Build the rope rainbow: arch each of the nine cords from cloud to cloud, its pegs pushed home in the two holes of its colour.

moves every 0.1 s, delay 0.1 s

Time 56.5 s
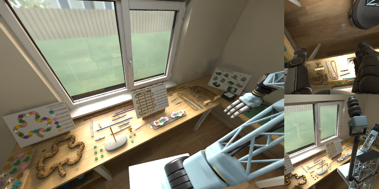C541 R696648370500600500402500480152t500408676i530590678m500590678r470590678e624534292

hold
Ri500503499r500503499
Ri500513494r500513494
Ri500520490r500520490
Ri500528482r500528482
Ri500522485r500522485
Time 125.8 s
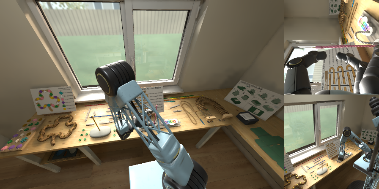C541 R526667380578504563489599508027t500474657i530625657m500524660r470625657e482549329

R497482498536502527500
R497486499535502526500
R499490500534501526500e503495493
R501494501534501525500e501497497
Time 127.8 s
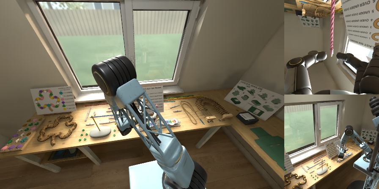C541 R529659384578501562437502578027t500474657i530625657m500524660r470625657e484544324

R514503512
R512502510
R510501507
R507500505
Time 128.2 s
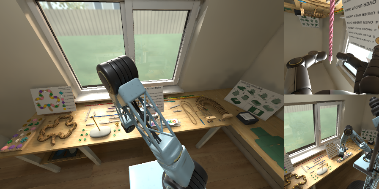C541 R535661390578501562438503578027t500474657i530625657m500524660r470625657e485546328

R503500503
hold
hold
R501499500500500499500
R502499500t500504500m500496500
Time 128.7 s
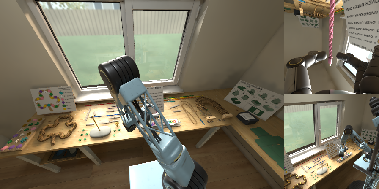C541 R537661391578502562438503578027t500474657i530625657m500524660r470625657e486546329

Rm500495500
Rt500504500
Rt500503500m500495500
Rt500503500m500495500
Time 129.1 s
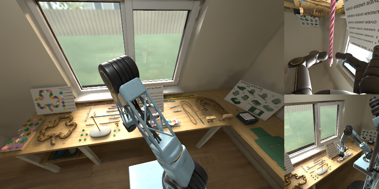C541 R537661391578501562438504578019t500477657i530625657m500520660r470625657e486546329

Rt500503500m500495500
Rt500503500m500495500
Rt500504500m500495500
Rt500504500m500495500
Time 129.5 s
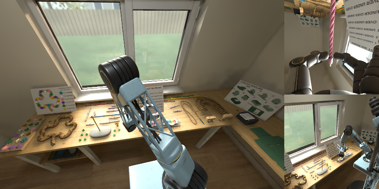C541 R537661391578501562438504578012t500480658i530625657m500515660r470625657e486546329

Rt500504500m500495500
Rt500504500m500495500
Rt500505500m500494500
R501500500499499500500t500501499m500498499
